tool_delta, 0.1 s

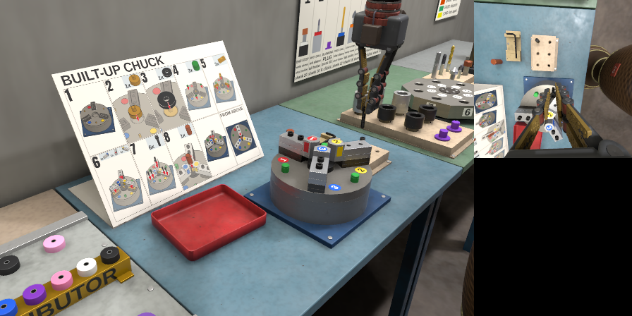R 279 301 826, 0 100 1, 77 0 -64, 11. Camera 507, 0 47 88, 100 -1 0

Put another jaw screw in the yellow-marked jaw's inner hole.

R453502494500499482489
